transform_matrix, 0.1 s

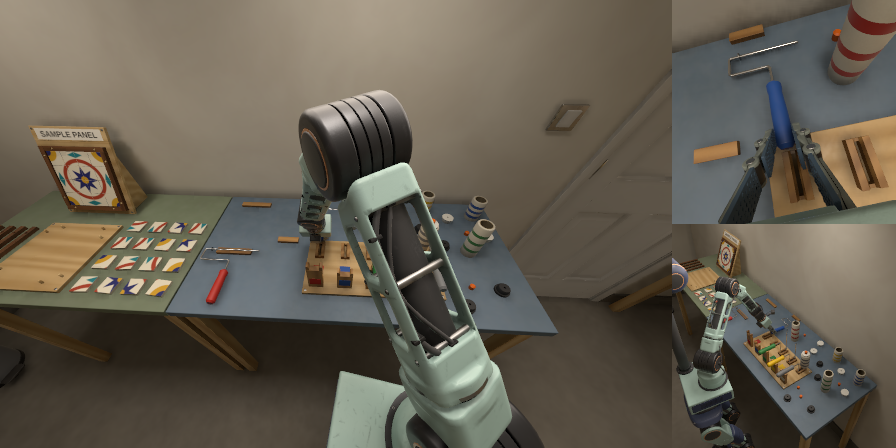R 531 327 42, 48 10 -87, 20 -98 0, 27. Base. Camera -1 152 675, 68 14 -72, 21 -98 0
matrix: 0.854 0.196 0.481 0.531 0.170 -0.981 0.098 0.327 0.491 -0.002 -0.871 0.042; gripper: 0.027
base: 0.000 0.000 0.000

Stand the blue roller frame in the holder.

matrix: 0.851 0.196 0.488 0.528 0.182 -0.980 0.075 0.326 0.493 0.025 -0.870 0.077; gripper: 0.016
